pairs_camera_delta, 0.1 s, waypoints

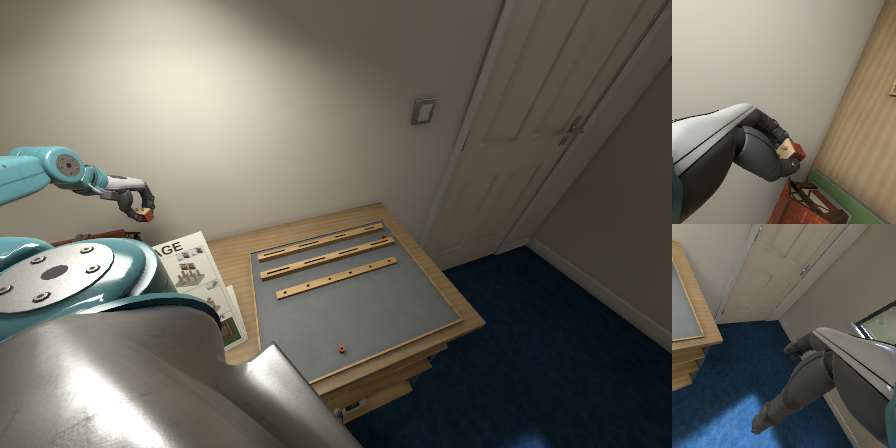R 407 193 249, 0 75 66, 68 -48 55, 96, tips 15 -12 123, 21 106 124, 4 106 125. L -526 -29 627, -13 74 66, -8 66 -75, 17, tips 15 -30 124, 22 -62 125, 5 -62 126. Base. Head 43 41. Camera 619, 0 -75 -66

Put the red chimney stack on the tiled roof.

R: position x=+0 y=+1 z=+0 | L: position x=-54 y=+3 z=-17 rotation rx=+0.0 ry=-7.1 rz=-5.6 grip=-14 thumb thumb_x=+2 thumb_y=-13 thumb_z=-3 index index_x=-1 index_y=+9 index_z=-3 middle middle_x=+0 middle_y=+5 middle_z=-2 | base forward=+0 left=+0 turn_left=+0.0 | head pan=-0.1 tilt=+0.0
